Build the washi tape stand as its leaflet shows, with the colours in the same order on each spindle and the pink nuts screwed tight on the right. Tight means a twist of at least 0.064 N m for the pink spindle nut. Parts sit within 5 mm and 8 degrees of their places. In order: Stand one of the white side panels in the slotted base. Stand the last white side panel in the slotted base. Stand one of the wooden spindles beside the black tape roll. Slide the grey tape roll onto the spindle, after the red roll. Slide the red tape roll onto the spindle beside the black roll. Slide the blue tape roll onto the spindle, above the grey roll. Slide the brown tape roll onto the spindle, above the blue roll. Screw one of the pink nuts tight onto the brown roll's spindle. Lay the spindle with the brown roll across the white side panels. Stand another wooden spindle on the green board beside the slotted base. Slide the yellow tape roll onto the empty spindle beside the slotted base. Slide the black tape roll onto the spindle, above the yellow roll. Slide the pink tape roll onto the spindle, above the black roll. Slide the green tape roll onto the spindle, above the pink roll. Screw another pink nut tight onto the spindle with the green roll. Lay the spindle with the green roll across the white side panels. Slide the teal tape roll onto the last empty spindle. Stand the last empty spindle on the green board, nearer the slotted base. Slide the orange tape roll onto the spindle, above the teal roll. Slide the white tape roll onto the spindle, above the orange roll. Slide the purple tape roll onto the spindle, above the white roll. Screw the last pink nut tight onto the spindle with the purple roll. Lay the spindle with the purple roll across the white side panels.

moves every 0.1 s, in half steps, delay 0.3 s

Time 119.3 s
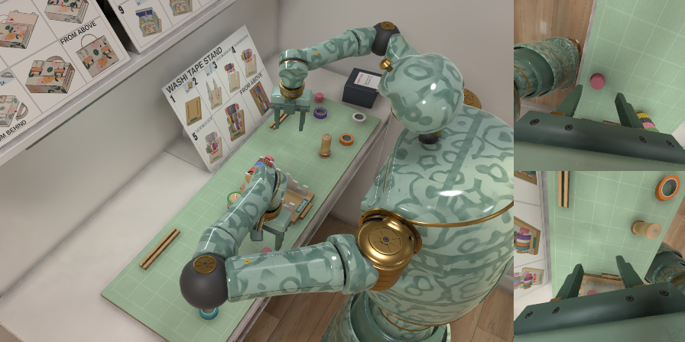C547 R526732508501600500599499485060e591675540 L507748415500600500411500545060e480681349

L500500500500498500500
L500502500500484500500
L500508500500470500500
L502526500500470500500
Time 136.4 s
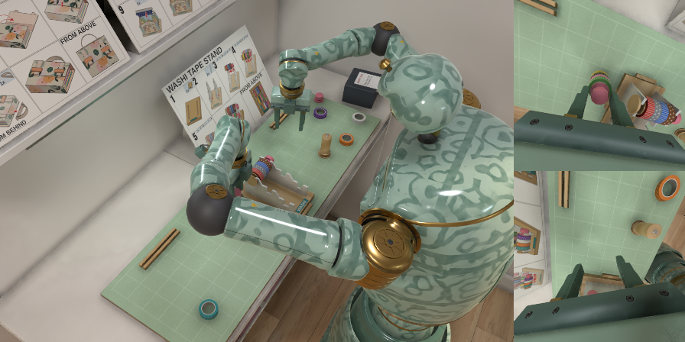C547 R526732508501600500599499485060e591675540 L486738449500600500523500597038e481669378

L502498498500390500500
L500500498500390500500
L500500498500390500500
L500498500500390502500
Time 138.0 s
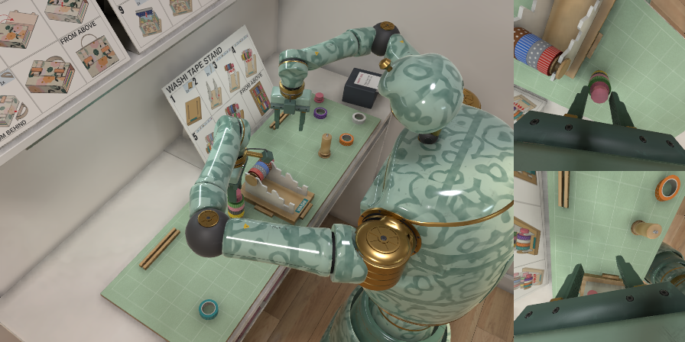C547 R526732508501600500599499485060e591675540 L486738449500600500498500400038e479684377

L500500500498390500500
L502498498498400500500
L502498500500440500500
hold
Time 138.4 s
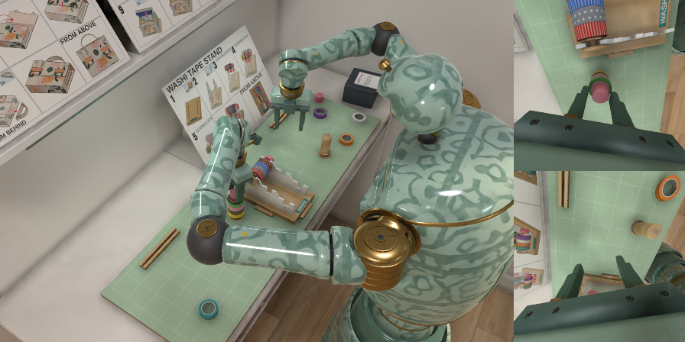C547 R526732508501600500599499485060e591676540 L486738449500600501573500431038e480690377

hold
L500500498500502502462
hold
L500498500500500500500
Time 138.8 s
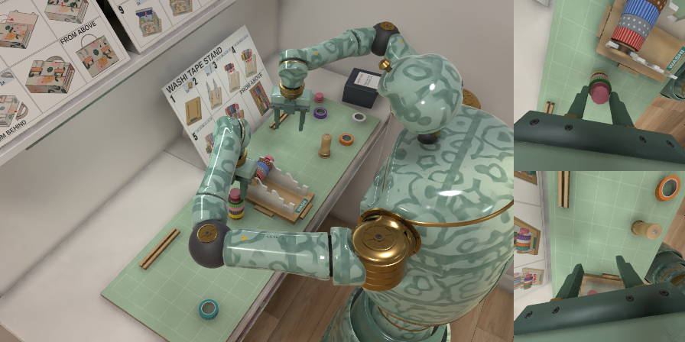C547 R526732508501600500599499485060e591676540 L486738449500600500593500462038e480692377

hold
hold
L502500498
L502504498
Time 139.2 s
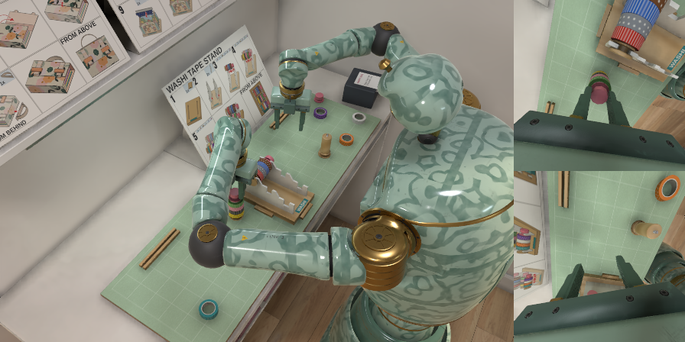C547 R526732508501600500599499485060e591676540 L486738449500600500593500462028e480692377

L502506498500530500500
L502506498500574500500
L500506498498602498500
L500506498498610498500
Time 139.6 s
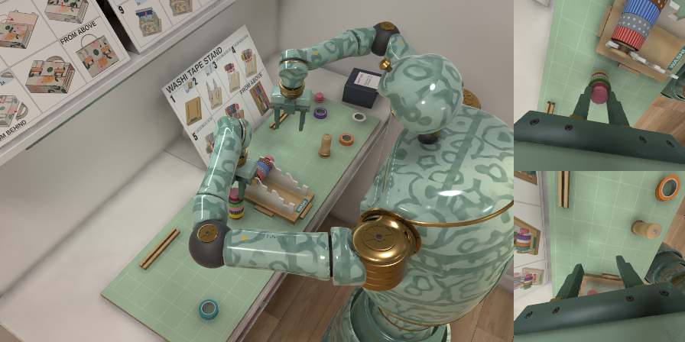C547 R526732508500600500599500485060e591676540 L486738449499600501589501454028e480691377

L503506496498610500500
L503506496500612500500
L501506496498612500500
L501506496498612500500
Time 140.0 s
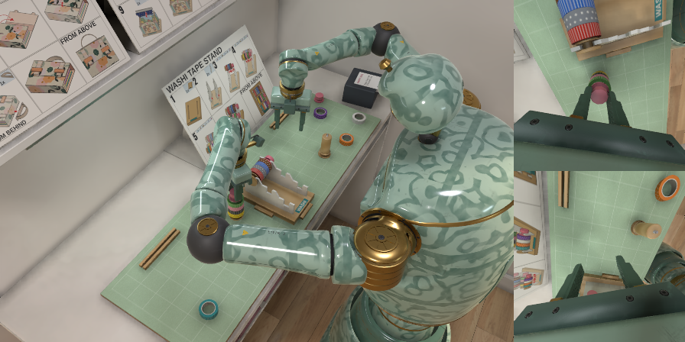C547 R526732508501600500599499485060e591676540 L486738449500600501530501405028e479686377

L501508496498612500500
L501506496498612500500
L499508496498612502500
L499508496498610502500
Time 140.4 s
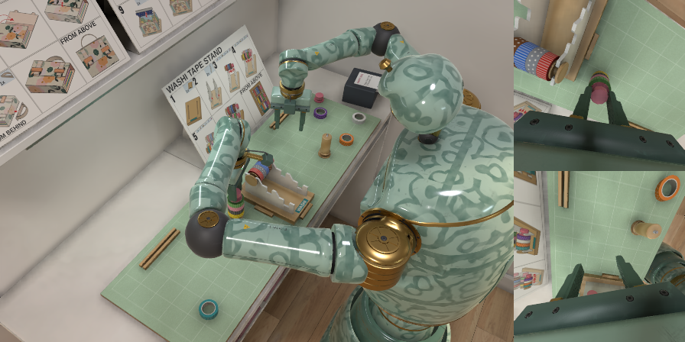C547 R526732508501600500599499485060e591676540 L486738449501600501449501414028e479680376

L499508496498610502500
L499508496498612502500
L498508498500612502500
L498508498500612500500
